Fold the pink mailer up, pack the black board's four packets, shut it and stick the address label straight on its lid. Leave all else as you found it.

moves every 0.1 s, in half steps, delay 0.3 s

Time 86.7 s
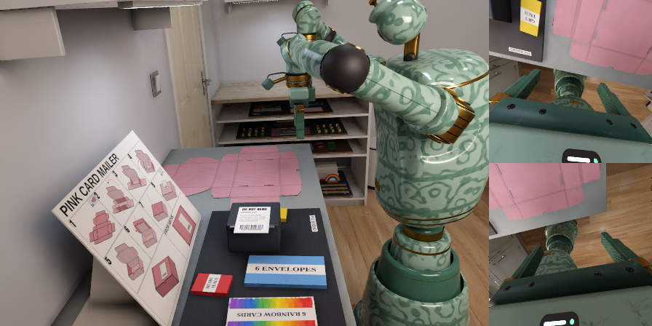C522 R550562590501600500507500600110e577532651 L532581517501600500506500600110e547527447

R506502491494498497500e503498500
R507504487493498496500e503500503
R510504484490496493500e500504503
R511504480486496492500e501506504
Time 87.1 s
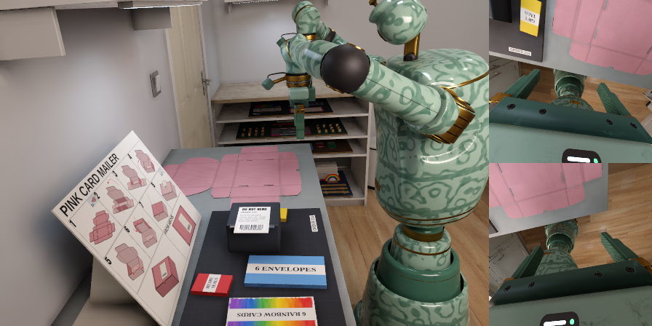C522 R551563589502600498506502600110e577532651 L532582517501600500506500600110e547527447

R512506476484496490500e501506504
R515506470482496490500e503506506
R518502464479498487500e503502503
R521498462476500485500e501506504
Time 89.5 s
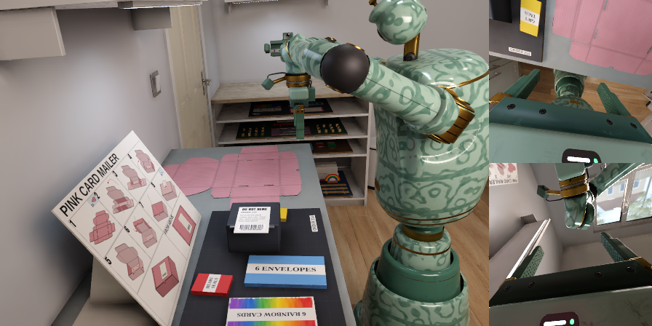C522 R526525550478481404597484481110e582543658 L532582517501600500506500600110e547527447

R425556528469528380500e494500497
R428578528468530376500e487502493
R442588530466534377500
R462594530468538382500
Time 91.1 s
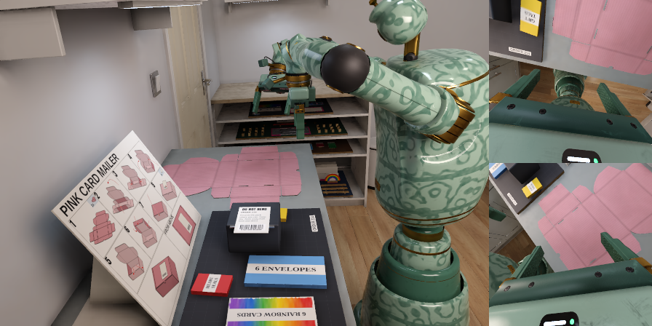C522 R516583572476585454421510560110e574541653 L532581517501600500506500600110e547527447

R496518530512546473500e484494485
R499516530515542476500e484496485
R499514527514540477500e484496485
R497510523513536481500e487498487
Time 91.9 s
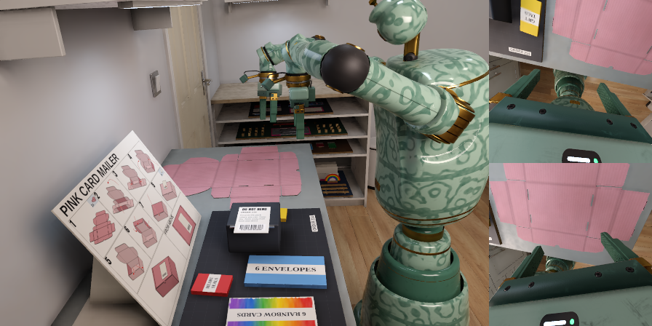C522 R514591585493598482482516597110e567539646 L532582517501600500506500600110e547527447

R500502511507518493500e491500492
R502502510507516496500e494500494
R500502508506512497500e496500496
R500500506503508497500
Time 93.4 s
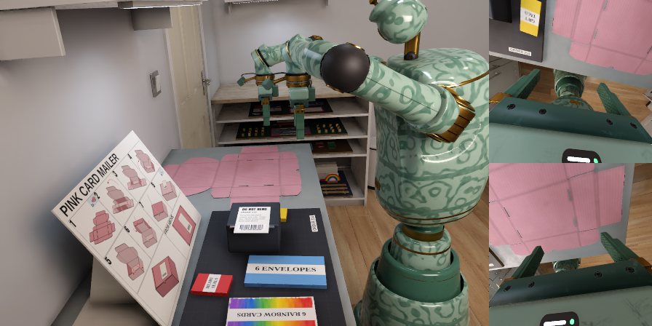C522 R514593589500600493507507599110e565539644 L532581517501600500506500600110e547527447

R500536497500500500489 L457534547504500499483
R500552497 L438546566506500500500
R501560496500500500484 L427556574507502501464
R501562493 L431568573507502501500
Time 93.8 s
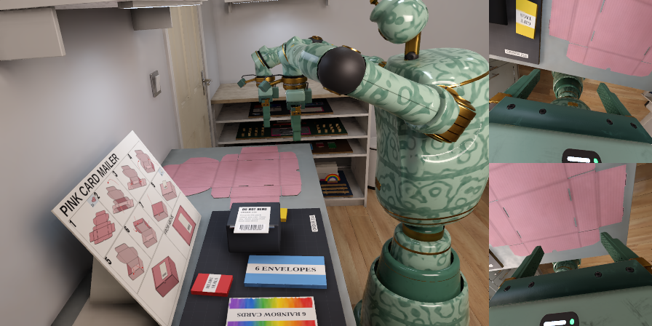C522 R514597589499600493507507599099e564541644 L527585522501600502506498600105e544530451

R500562494500500500483 L441578566506500503481
R500558494 L459590547506500503500
R501550496500500500487 L479598530504500501495
R503542494 L492590517
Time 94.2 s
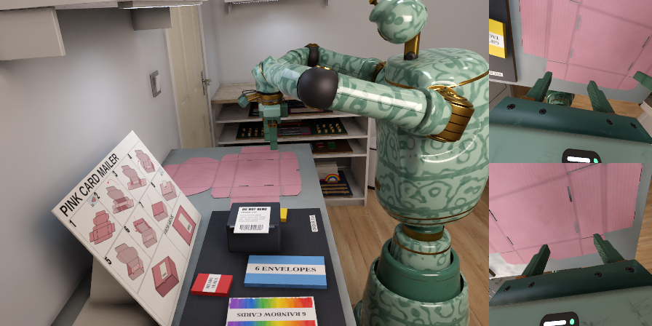C522 R514611588500600493507507600066e562548644 L512600537501600505507494600050e536543466

R501532496501500501491 L499570510
R501516499 L503538506
hold
R501500501
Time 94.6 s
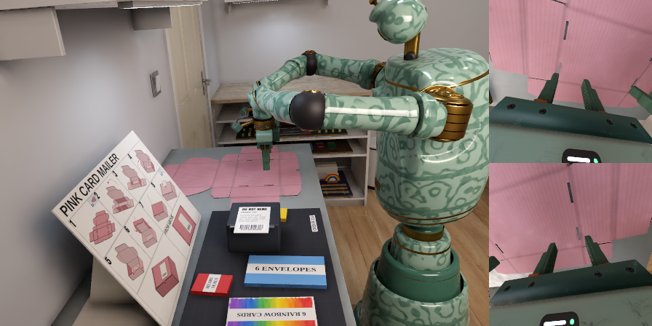C522 R513621587500600494507506600044e560553643 L509620541501600507507493600045e533555471

hold
L500500500
hold
R500502497 L501502499
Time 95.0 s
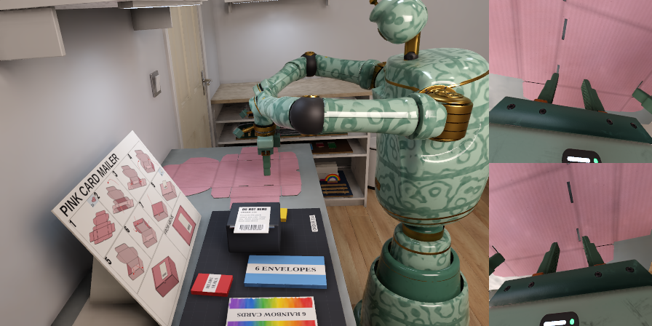C522 R514621587500600494507506600044e560554643 L509621541501600507507493600045e533556471

R499520493 L500520497
R496540490 L500540497
R496540493 L499540499
R499528499 L500528500
R503520500 L503520500
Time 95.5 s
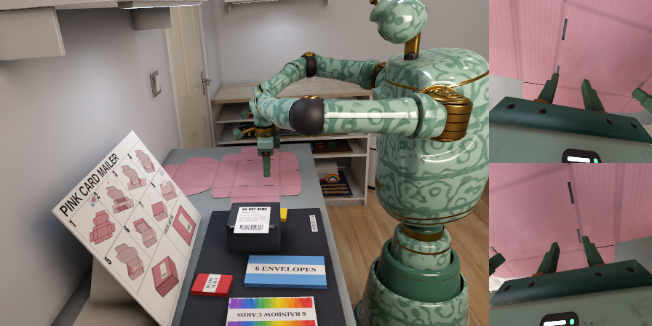C522 R513625586500600494507506600044e559556642 L509625541501600507507493600045e533559471

R504516499 L503516500
R513516498 L511512500
R525516500 L524512498
R541516501 L540512500
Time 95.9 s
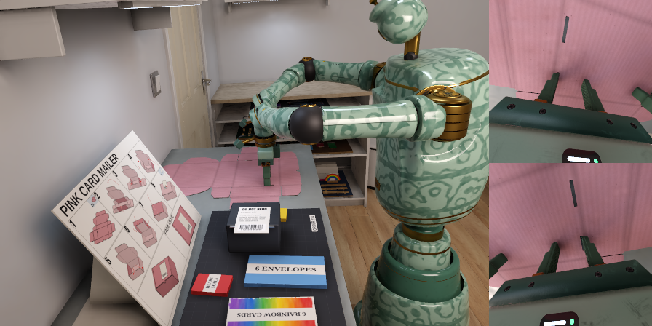C522 R513630585499600494507506600045e558558641 L509630541500600507507493600045e533562471

R552516501 L551512500
R547516501 L547512501
R537516500 L535512501
R524516501 L521512501
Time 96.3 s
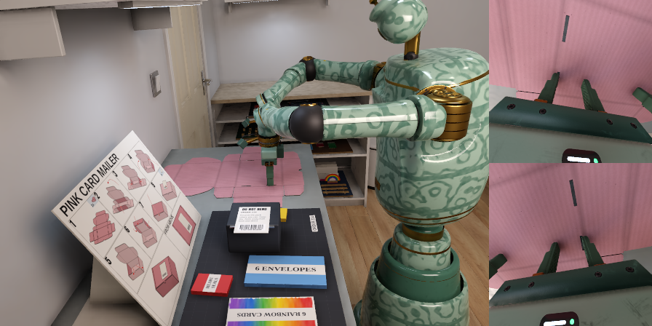C522 R517630585498600495506505600044e561558644 L514630541499600506507494600045e533560470

R514516500
L508512500
hold
R510512501 L507508501
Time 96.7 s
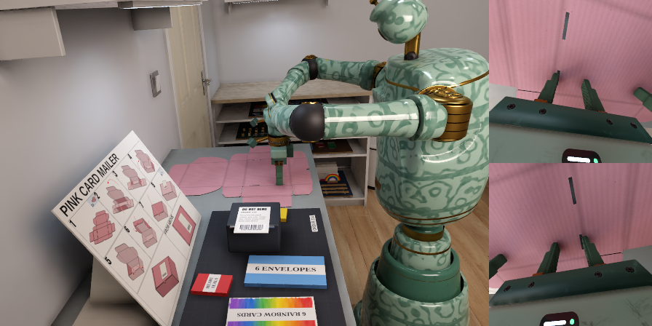C522 R522630585498600495506505600044e562557646 L519630541499600506507494600045e533560469

R510496501 L507492501
R513480504 L510476496
R527474524 L522472469e502488460
R547480546497500500500 L539482440
R559486560 L547490426
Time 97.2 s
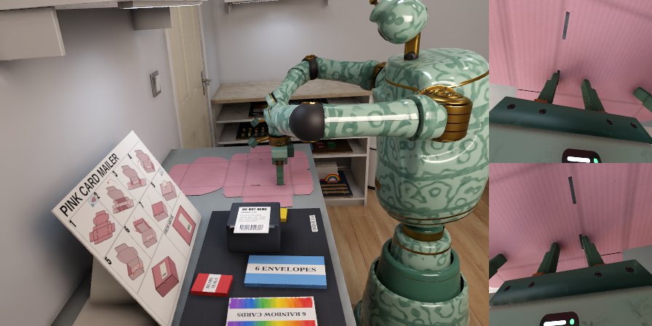C522 R524629586500600495507505600044e563556647 L520629541500600506507494600045e533558468

R561490566 L549494422
R554504556 L543506430
R541516543 L533518446
R521524527 L518526470
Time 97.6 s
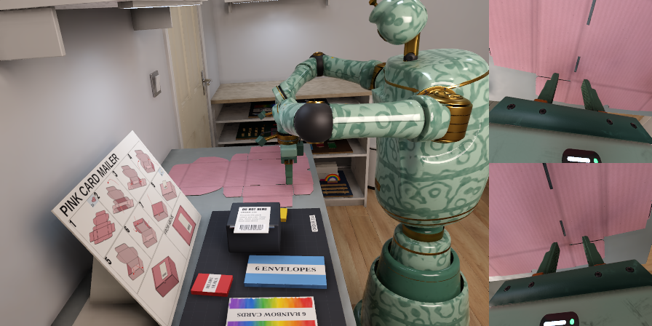C522 R534625597499600493507507600044e578556659 L528625528500600507507493599045e536556452

R507526510 L504526490
R501522501 L500520497
R500512497 L501512499
R501508499 L503510500
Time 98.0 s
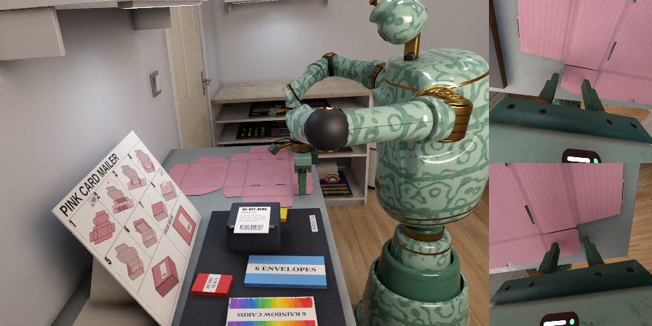C522 R541629604499600493507507600044e585560663 L534629519500600507507493599045e538559445

hold
hold
R501504493 L503506508
R503502486 L506504517
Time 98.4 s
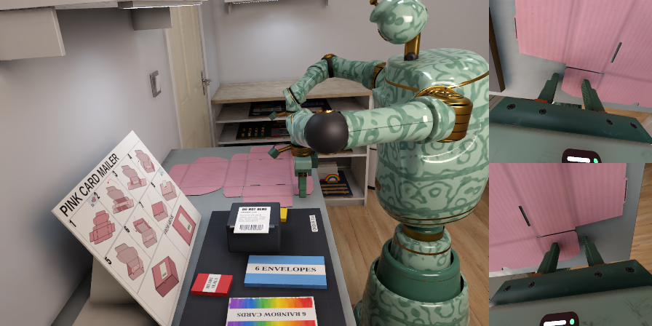C522 R541630604499600494507506600045e584560663 L534631519500600507507493600045e538559446

R501502484 L507502518
R501500490 L504500516
R500492494 L503492511
R501480496 L502482510
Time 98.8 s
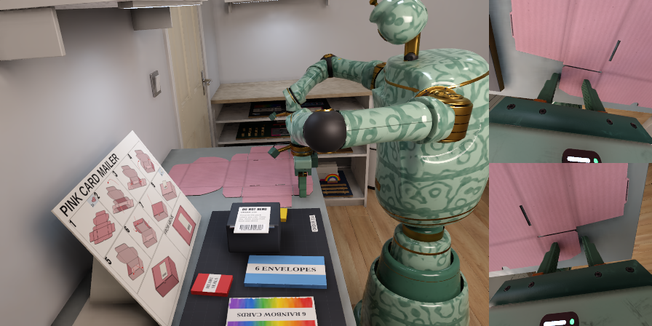C522 R541630603499600493507507600044e583560662 L534631520501600506507494600046e537558448

R501468490 L502470510
R501462484 L503462514
R498458476 L504458521
R497456469 L503456531
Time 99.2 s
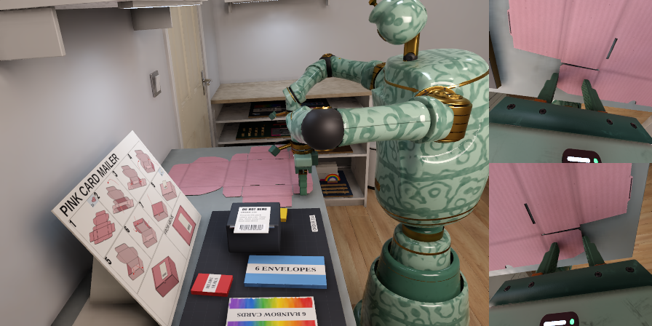C522 R541628602500600494507506600045e583558662 L535629521501600506507494600046e537556448

R497460458487500502500 L505460541513500498500
R497468452476500502500 L505466549524500498500
R495480442470498502500 L506478559530500498500
R495494436470498502500 L506492565531500497500
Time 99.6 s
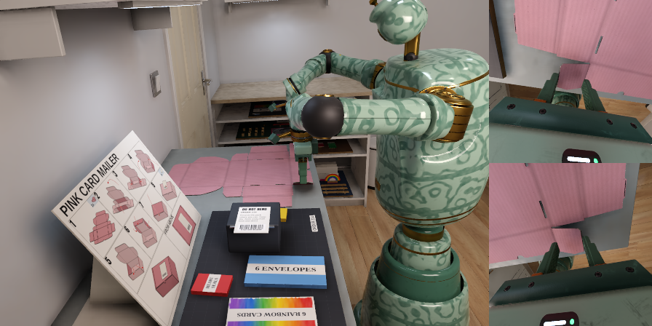C522 R541618598499600494507506600046e581553660 L535619525501600507507493600046e537550452

R497512438469500500500 L506510565531502497500
R497528443466500500493 L506528559531502494493
R497546452466498500500 L506546551531500494500
R498560462469500500493e504544504 L505558541530500495493
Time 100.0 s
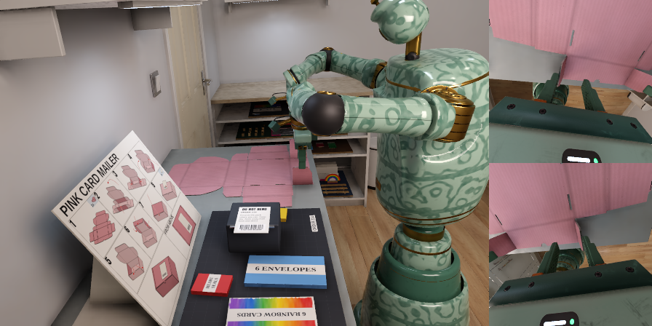C522 R540611586497597476506524597044e579554660 L536612537501597526506474596044e537553452

R497546466476500502500 L502544535525500500500
R503536472483500503500 L506536525517500500500
R503530483 L504530518510500498500
R500522492 L500522511
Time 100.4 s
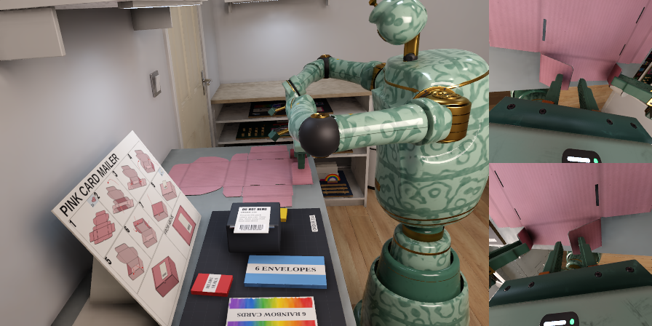C522 R538620577498589455506545589030e579562660 L536620547504589545506455589031e536567451

L500512503
R500498500 L500496497499500501500
R496462516511500500500 L494460483487500502500e494462503
R488422538527500498497 L483424463475500503497
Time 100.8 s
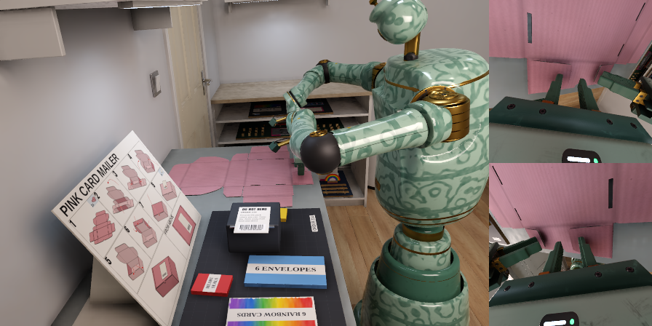C522 R539625573497587451506549587030e579565660 L537626550504587550506450586030e536572451

R467412565540500497500 L456418440460500503500
R440426587547500495508 L426428424451500505511
R412460590542500497500 L399460426458500503500
R392490584533500498505 L379490435469500503511
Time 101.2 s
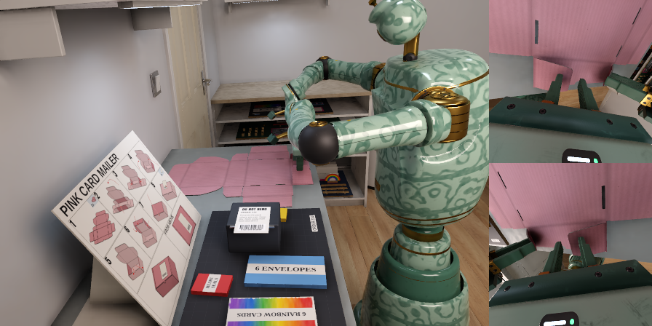C522 R536615579497593463506537593027e577555658 L534615545502593538506462592027e536558453

R385516572521500498500 L372516447479500502500
R382528561513500498500 L370528462487500502500
R382540549 L375540473
R391550539 L385550480
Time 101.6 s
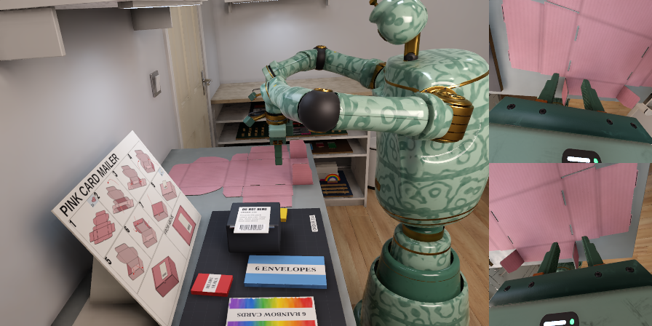C522 R516608598499599489507511599043e568550650 L511609529501599511507489599044e536551457

R428562525503500503500 L422562488
R465568510e476536473 L463570495
R489552503e493520490 L489554500
R499534501e497516497 L497534500
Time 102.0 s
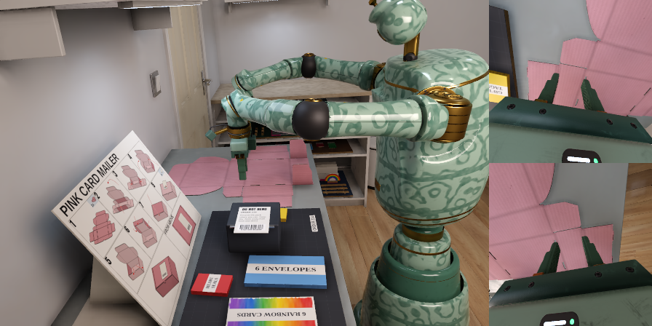C522 R492619607501600493507507599043e556558639 L485619523502600507507492599044e533561467

R500522500 L500520500
R500514500 L500514500
hold
hold
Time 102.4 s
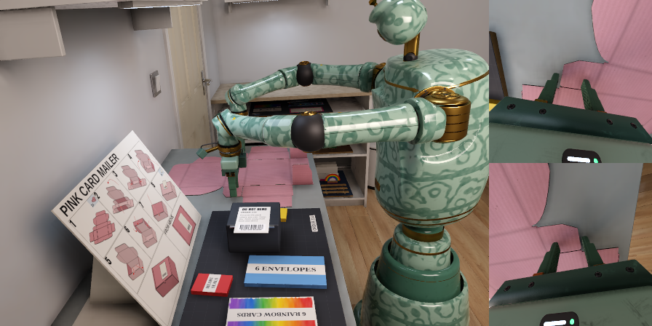C522 R489630608500600494507506600043e555563637 L483630522501600507507493599044e533566468

R500502492 L503504508
R500502483 L504504518
R498502484 L504502521
R498500487 L503500517
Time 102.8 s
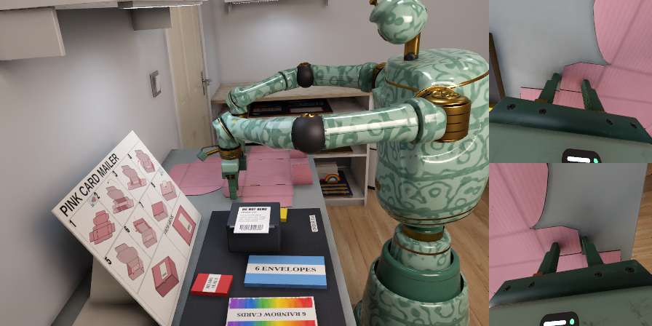C522 R489630608499600494507506600043e555563637 L483631522501600507507493600044e533567469

R498492487 L503492517
R501482487 L503482517
R500468483 L506468517
R500460477 L507460521
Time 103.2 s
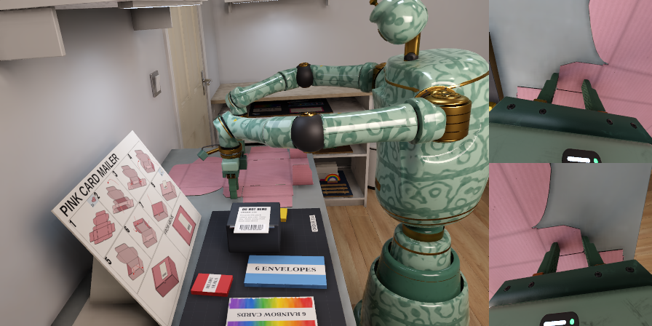C522 R489630607500600495507505600045e554563636 L483631523501600505507495600046e533566471

R500456469494500503500 L507456530506500503500
R498458462494500506500 L507458538506500506500
R498462453486500509500 L509460548514500506500
R498470445477500509500 L509470554524502504500
